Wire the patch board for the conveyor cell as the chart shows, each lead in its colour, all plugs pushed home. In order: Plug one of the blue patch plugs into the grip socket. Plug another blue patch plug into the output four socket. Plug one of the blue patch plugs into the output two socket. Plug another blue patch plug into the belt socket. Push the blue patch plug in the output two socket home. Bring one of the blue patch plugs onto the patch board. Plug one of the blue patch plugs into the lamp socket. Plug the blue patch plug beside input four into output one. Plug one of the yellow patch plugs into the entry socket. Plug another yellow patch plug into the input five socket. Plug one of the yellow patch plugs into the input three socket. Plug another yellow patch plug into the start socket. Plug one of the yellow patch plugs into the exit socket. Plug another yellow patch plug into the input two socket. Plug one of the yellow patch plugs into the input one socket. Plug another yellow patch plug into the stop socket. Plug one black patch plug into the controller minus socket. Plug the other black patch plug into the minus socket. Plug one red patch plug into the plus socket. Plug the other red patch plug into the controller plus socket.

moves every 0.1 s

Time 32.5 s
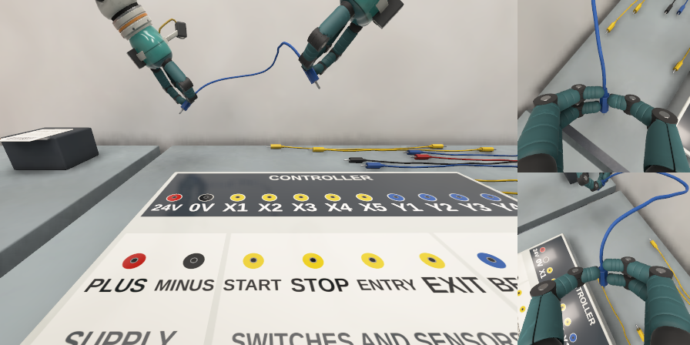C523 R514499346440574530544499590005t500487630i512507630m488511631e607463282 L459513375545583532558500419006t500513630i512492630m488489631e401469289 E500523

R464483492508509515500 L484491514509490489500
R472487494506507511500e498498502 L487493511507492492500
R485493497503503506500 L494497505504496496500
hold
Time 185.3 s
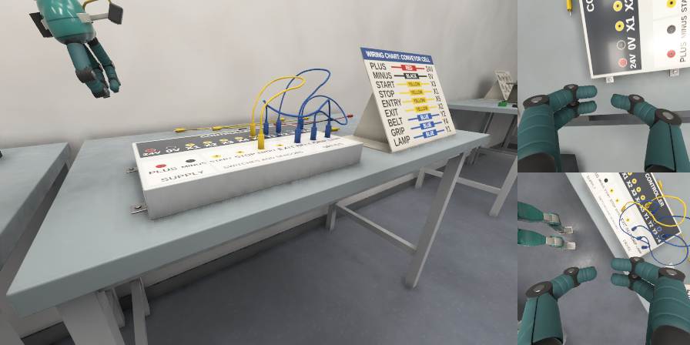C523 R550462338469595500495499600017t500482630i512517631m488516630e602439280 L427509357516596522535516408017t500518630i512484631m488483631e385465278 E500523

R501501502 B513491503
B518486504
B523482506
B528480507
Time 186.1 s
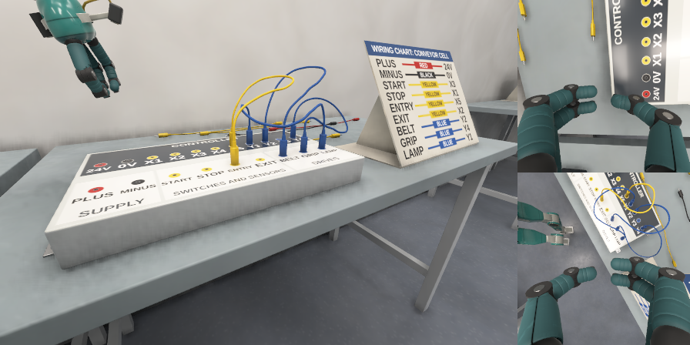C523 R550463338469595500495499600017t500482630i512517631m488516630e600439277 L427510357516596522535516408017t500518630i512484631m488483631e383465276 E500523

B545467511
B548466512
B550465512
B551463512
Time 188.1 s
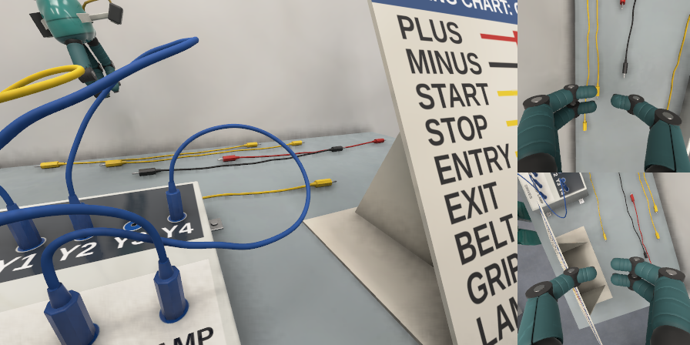C523 R550463338469595499495499600017t500482630i512517631m488516630e602439280 L427510357515596522535515408017t500518630i512484631m488483631e385465277 E500523

hold
hold
hold
hold
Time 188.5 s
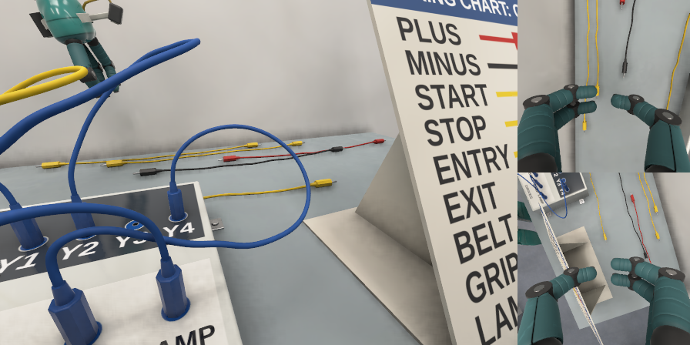C523 R550463338469595500495499600017t500482630i512517631m488516630e602439280 L427510357516596522535516408017t500518630i512484631m488483631e385465278 E500523

hold
hold
hold
L498514506498499506500t500503500i500497500m500497500
L495529512495498512500
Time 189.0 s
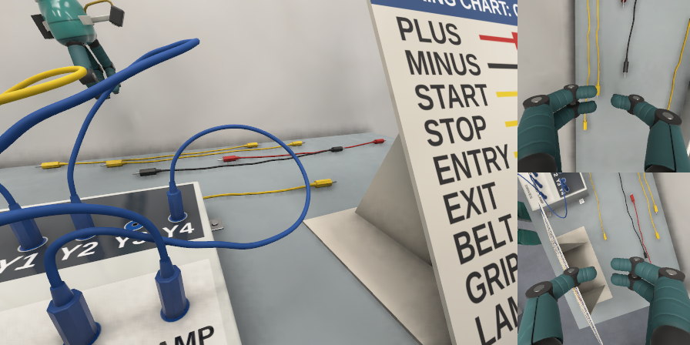C523 R550463338469595500495499600017t500482630i512517631m488516630e602439280 L426512358512597521535516408018t500518630i512483631m488483630e386465279 E500523

L494540517493498516500
L493545519493497519500
L493547517494497519500
L494544515495498516500
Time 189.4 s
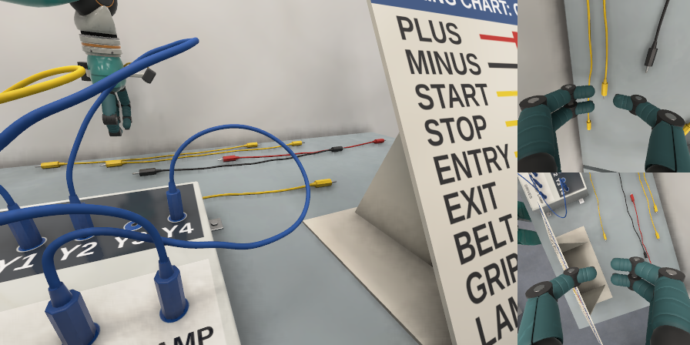C523 R550463338469595500495499600017t500482630i512517631m488516630e602439280 L423531366486598510535515407023t500521630i512481631m488481631e402472290 E500523

L496536510497499510500
L498527505499499506500
L498514501
L500505500
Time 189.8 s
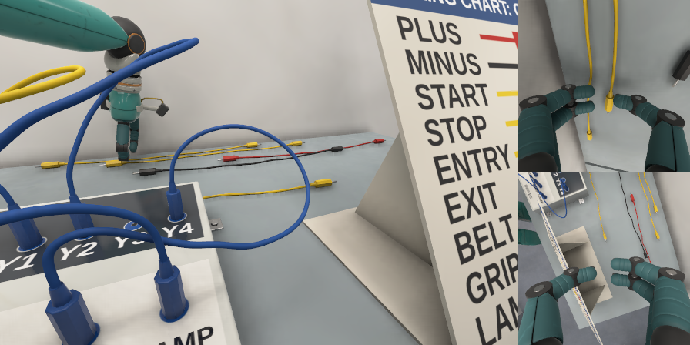C523 R550463338469595500495499600017t500482630i512517631m488516630e602439280 L421542368475597507535515407023t500521630i512481631m488481631e411478294 E500523

hold
hold
hold
hold
L495504494499500500500
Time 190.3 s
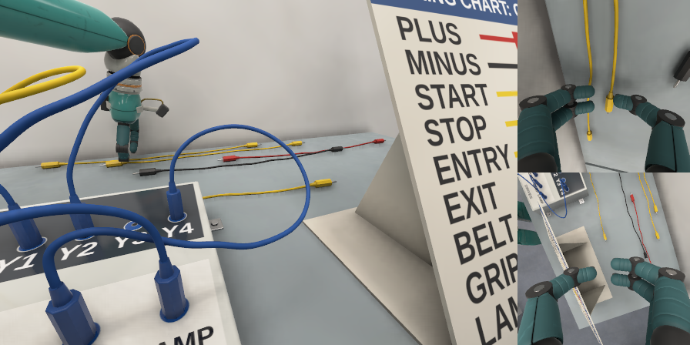C523 R550463338469595500495499600017t500482630i512517631m488516630e602439280 L421543368475597507534516407023t500521630i512481631m488481631e411478294 E500523

L490509489
L489510491499500499500e486500494
L491508495
L495505498
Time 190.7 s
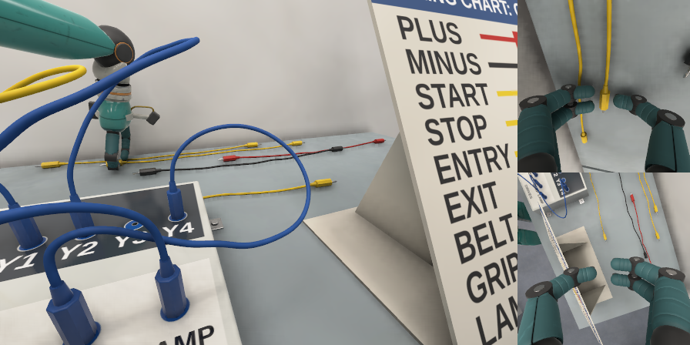C523 R550463338469595500495499600017t500482630i512517631m488516630e602439280 L417547365476597506535514407023t500521630i512481631m488481631e406479291 E500523

hold
hold
L499500500
L498501500
L497503499
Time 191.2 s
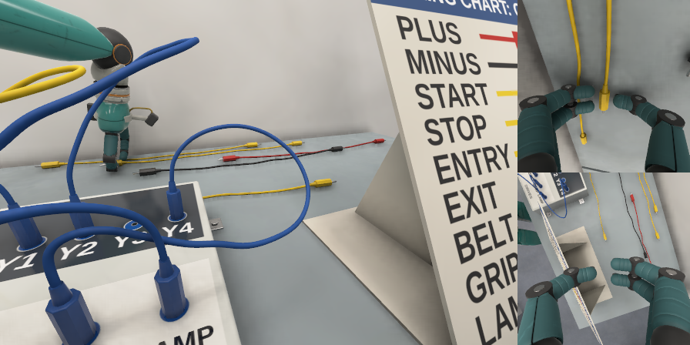C523 R550463338469595500495499600017t500482630i512517631m488516630e602439280 L416547365476597506535514407023t500521629i512481631m488481631e406479291 E500523

L496504499
L500500501
hold
hold
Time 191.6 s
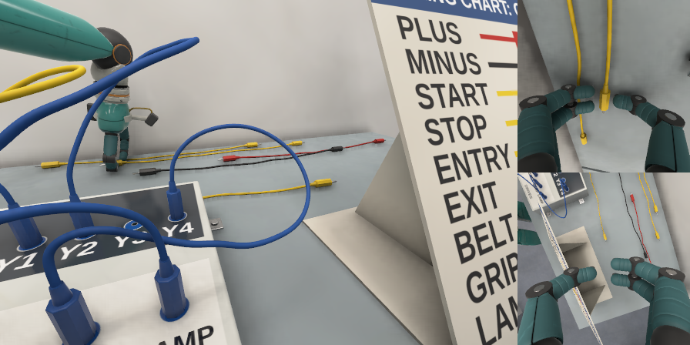C523 R550463338469595500495499600017t500482630i512517631m488516630e602439280 L416547365476597506535514407023t500521629i512481631m488481631e406479291 E500523

hold
L500500500
hold
R500501500t500497500i500503500m500503500 L501500500t500494500i500505500m500505500
R501506501 L503500500
R502511503500501499500i500502500 L504501500t500494500i500505500m500505500
R502512503500501498500 Li500505500m500505500
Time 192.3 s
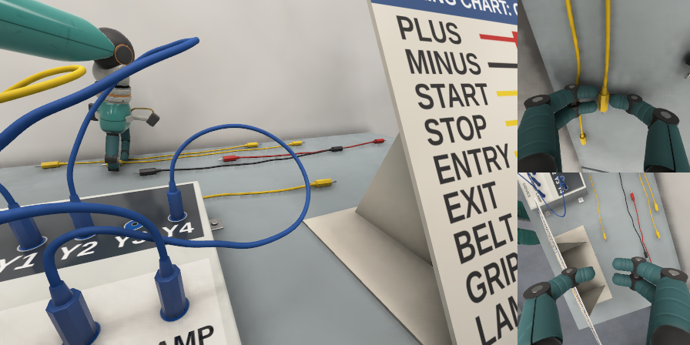C523 R551465339470595500495499600022t500480630i512519631m488519630e602440280 L417547365476597506535514407013t500515629i512485631m488485631e406479291 E500523

R502512503 Lt500498500i500505500m500505500
R502514503500501499500 Lt500498500i500505500m500505500
R502516504500501498500 Lt500501499i500501499m500501499
R503517504500501498500 Lt500493495i500506496m500506496
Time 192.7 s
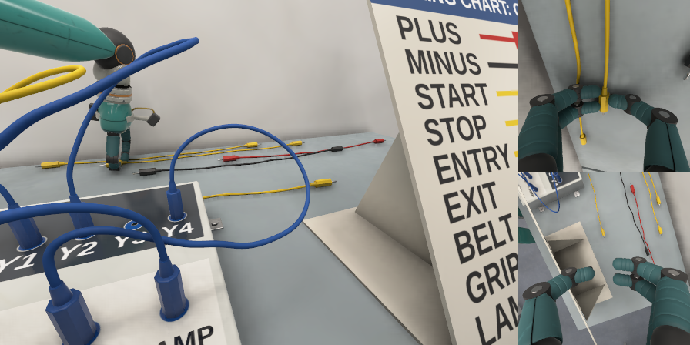C523 R552471340472596500497499600023t500479630i512519631m488519630e603443281 L417547365476597506535514407009t500514630i512488631m488488631e406479291 E500523

R502517504500501499500 Lt500486490i500511493m500511493
R503517504500501498500 Lt500483488i500514492m500513492
R503517504500501498500 Li500513492
R502517504500501498500 Lt500482489i500514492m500515492
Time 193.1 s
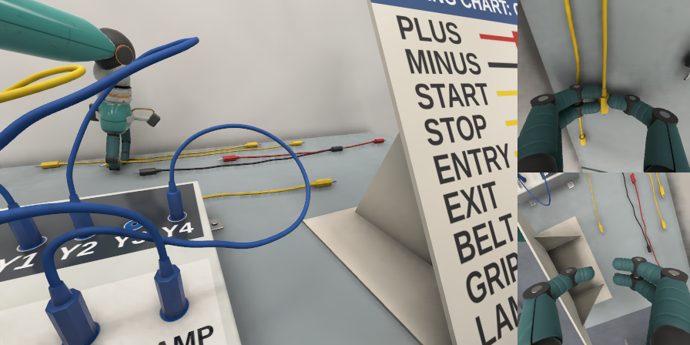C523 R553479342475597500498499600023t500479630i512519631m488519630e604446281 L417547365476597506535514407007t500513628i512490630m488489630e406479291 E500523

R503517504500502498500 L500497500
R503517504 L500491500t500483488m500516491
R503517504500501499500 L501483500i500515491
R503518504500501498500e501503500 L505476499500502500500
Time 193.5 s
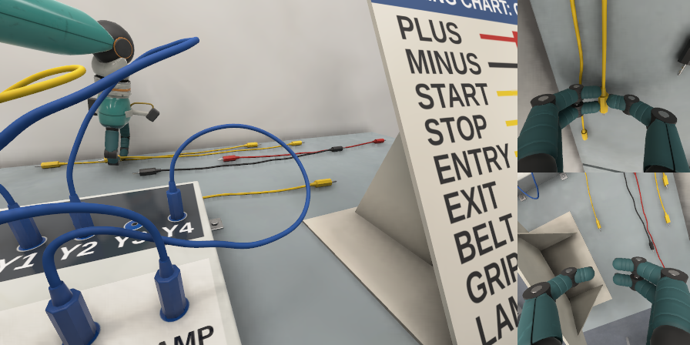C523 R555487344477597501500499600023t500479630i512519631m488519630e605449282 L417543365476597506535514407006t500512629i512489631m488488631e405477291 E500523

R503518504500501498500 L510469498499506500500
R503517503500501498500 L517464496498510498500
R503518504499501498500 L521462494497511496500
R502517504500501498500 L521462494498512491500
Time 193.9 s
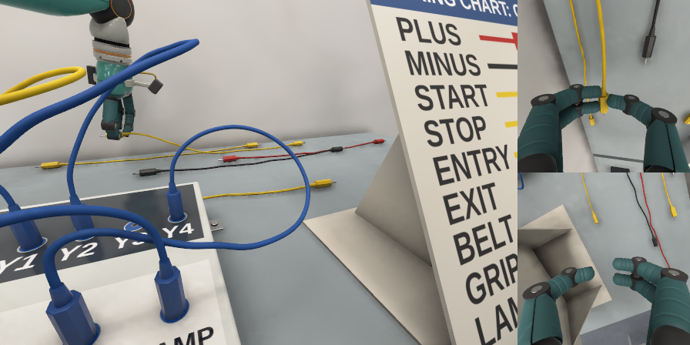C523 R556495345480598500501500600023t500479630i512519631m488519630e605451282 L424528363480598506523511403006t500512629i512490631m488488631e404470291 E500523

R502517504500502498500 L522467493499512485500
R503517504 L523474492499511481500
R503517504500501498500 L526480492499510479500e488497494
R503516504500501498500 L529484492498510477500e491501495
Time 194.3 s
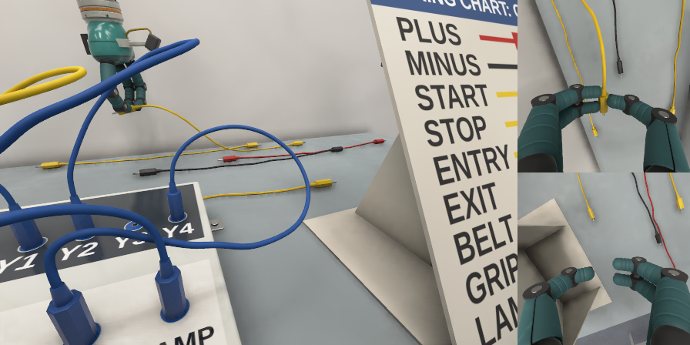C523 R557502347483599501504500600023t500479630i512519631m488519630e604454283 L436516359507600507507506400006t500512629i512490631m488488631e399467288 E500523

R502515503500501498500 L532485491498509477500
R502513503 L534487491498505477500
R502513503500501499500 L532489490497503477500
R502512503500501499500 L528490492497502480500
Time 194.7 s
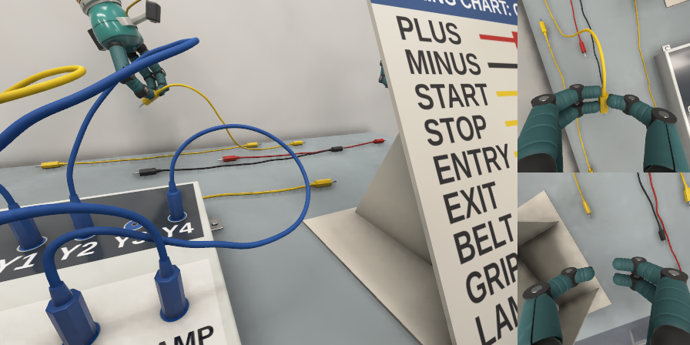C523 R558508349485599501505500600023t500479630i512519631m488519630e604456284 L451510355542591501499502400006t500512629i512490631m488488631e396471287 E500523

R502510502500501499500 L522492494498501485500
R501505501 L512496497499501492500
hold
R500500500
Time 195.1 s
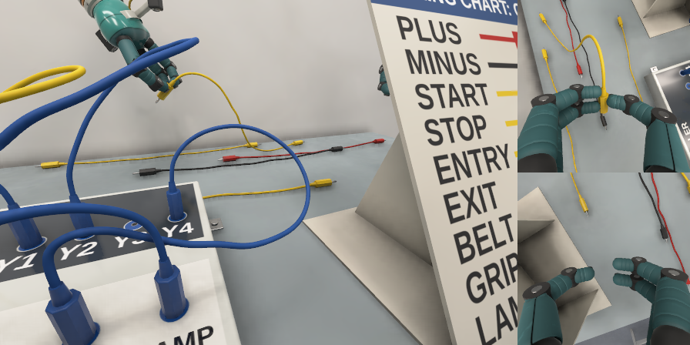C523 R559511349486599501506500600023t500479630i512519631m488519630e604458284 L458508354554584499498501400006t500512629i512490631m488488631e396474286 E500523

hold
hold
Lt500482487i500516490m500517490
hold
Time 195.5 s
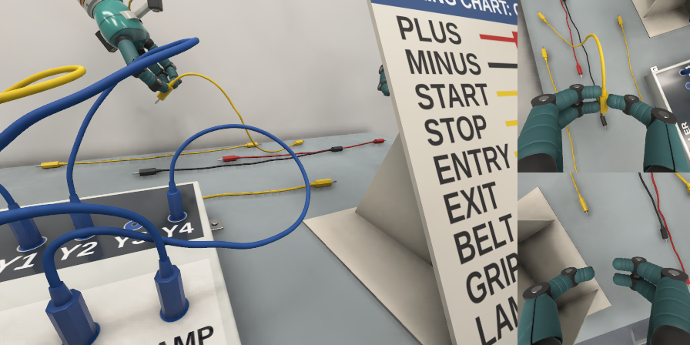C523 R559511349486599501506500600023t500479630i512519631m488519630e604458284 L457508354554584499498500400006t500512629i512490631m488488631e396474286 E500523

L499501500
hold
hold
hold
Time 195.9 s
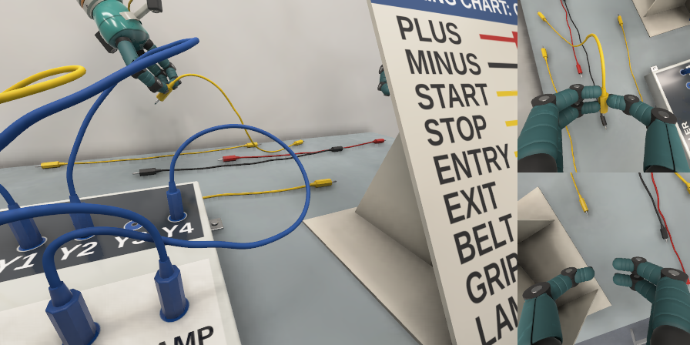C523 R559511349486599501506500600023t500479630i512519631m488519630e604458284 L457508354554584499498500400006t500512629i512490631m488488631e396474286 E500523

B500502504
B500505514
L499500500500500499500 B500510526
B500515538
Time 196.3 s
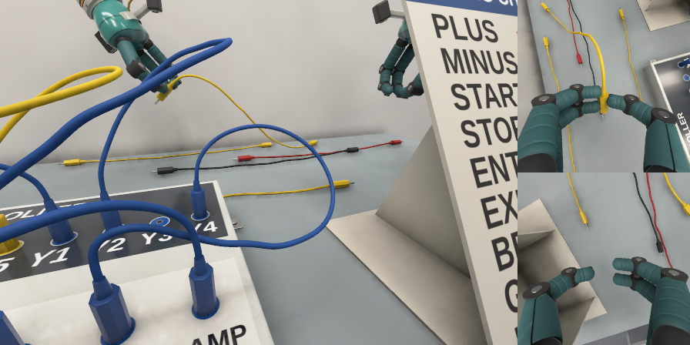C523 R559511349486599501506500600023t500479630i512519631m488519630e606458283 L457508354554584499498500400006t500512629i512490631m488488631e398474288 E500523

B500519549
B500522558
B500524565
B499526570
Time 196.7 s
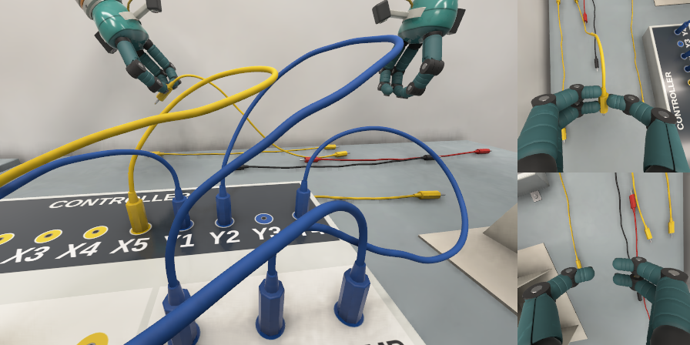C523 R559511349486599501506500600023t500479630i512519631m488519630e607458281 L457508354554584499498500400006t500512629i512490631m488488631e399474289 E500523

B499528573
B499529575
B499528574
B499527571
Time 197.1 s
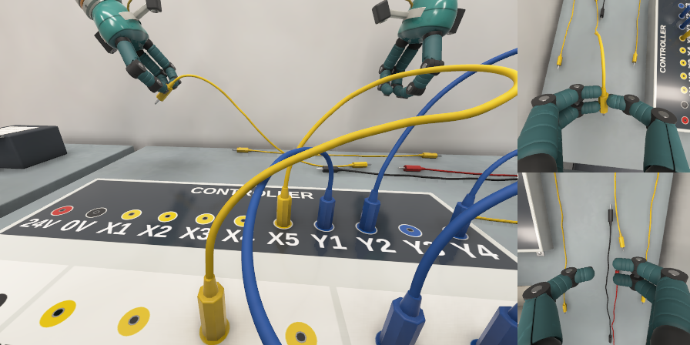C523 R559511349486599501506500600023t500479630i512519631m488519630e608458281 L457508354555584499498500400006t500512629i512490631m488488631e400474289 E500523

B500525565
B500522559
B500519550
B500515540
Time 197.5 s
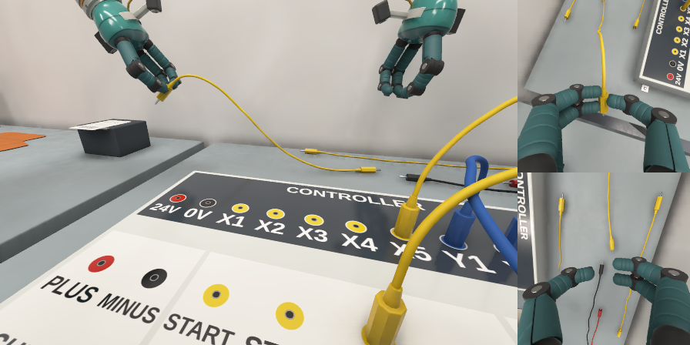C523 R559511349486599501506500600023t500479630i512519631m488519630e606458283 L457508354555584499498500400006t500512629i512490631m488488631e398474288 E500523

B500510528
B500506516
hold
hold
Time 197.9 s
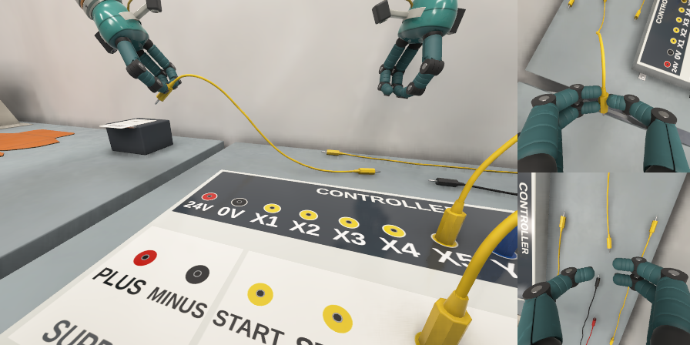C523 R559511349486599501506500600023t500479630i512519631m488519630e604458285 L457508354555584499498500400006t500512629i512490631m488488631e396474286 E500523

hold
hold
hold
hold
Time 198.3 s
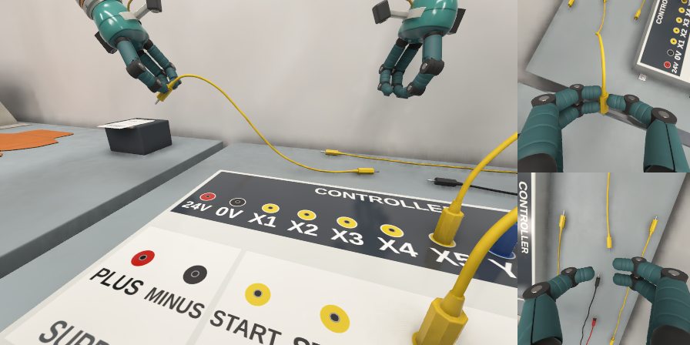C523 R559511349486599501506500600023t500479630i512519631m488519630e604458284 L457508354554584499498500400006t500512629i512490631m488488631e396474286 E500523

hold
R493514502500500495500
R486530505499500489500
R480542507499499485500
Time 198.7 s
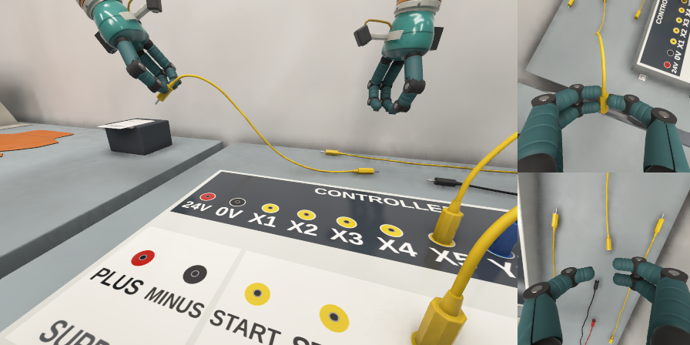C523 R555520351497600500506500600023t500479630i512519631m488519630e599460288 L457508354554584499498500400006t500512629i512490631m488488631e396474286 E500523

R478547508499499484500
R479548507499500485500
R482544506500500487500e462517516
R488535504500500491500
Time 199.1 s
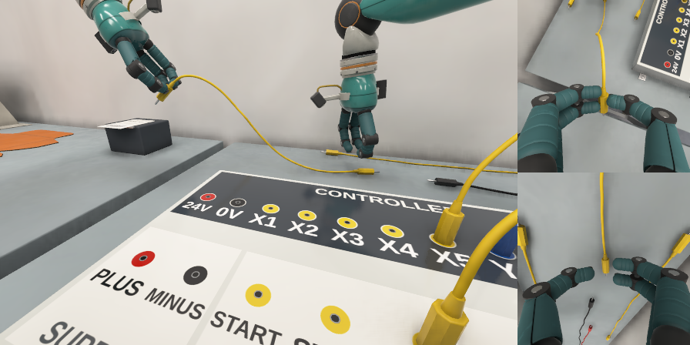C523 R547540353518598498505501600023t500479630i512519631m488519630e583468296 L457508354554584499498500400006t500512629i512490631m488488631e396474286 E500523

R494525502500500495500
R498515501
hold
R500500500
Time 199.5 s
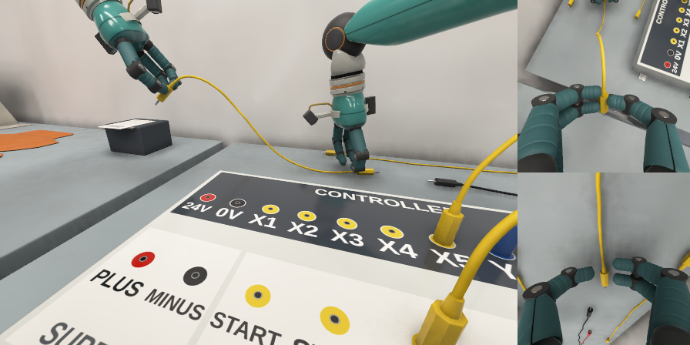C523 R546545354521598498505501600023t500479630i512519631m488519630e578472297 L457508354554584499498500400006t500512629i512490631m488488631e396474286 E500523

hold
R501501500
R507504499
R513508499
R513509499
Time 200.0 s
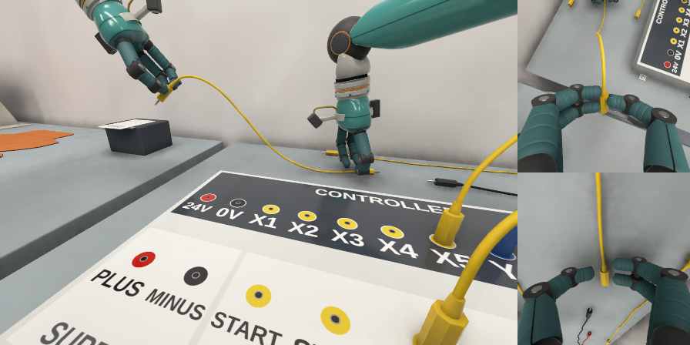C523 R549547353521598499505500600023t500479630i512519631m488519630e580473297 L457508354554584499498500400006t500512629i512490631m488488631e396474286 E500523

R510509499
R506506499
hold
hold
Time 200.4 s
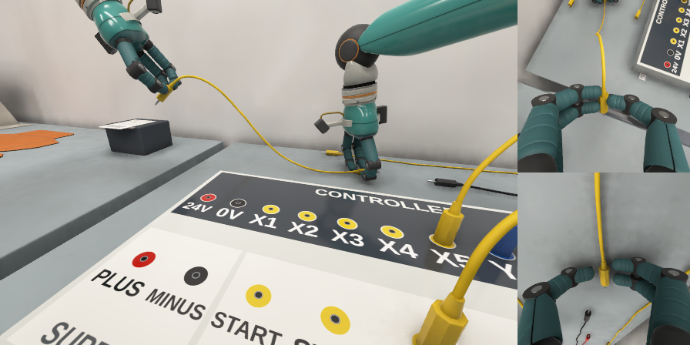C523 R552549353521598499505500600022t500479630i512518629m488519630e582474296 L457508354554584499498500400006t500512629i512490631m488488631e396474286 E500523

Ri500502502
Rt500506500i500497502m500496500
R499500500m500495500
R497499500i500496501
R496499499t500503500i500495501m500495500
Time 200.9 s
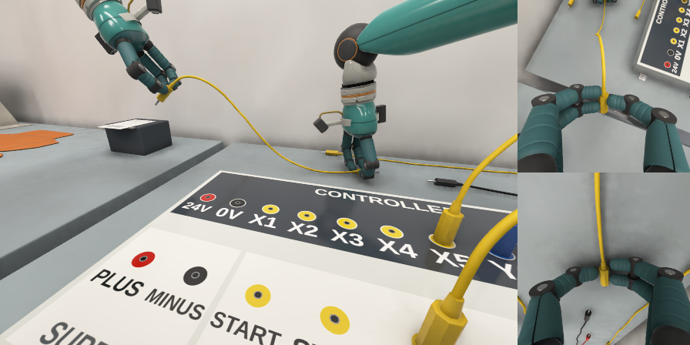C523 R551549353521598499505500600013t500485630i512515630m488515630e582474296 L457508354554584499498500400006t500512629i512490631m488488631e396474286 E500523

Rt500503500i500495500m500495500
Ri500495500m500495500
Rt500503500i500495500m500495500
Rt500498500i500495500m500501500
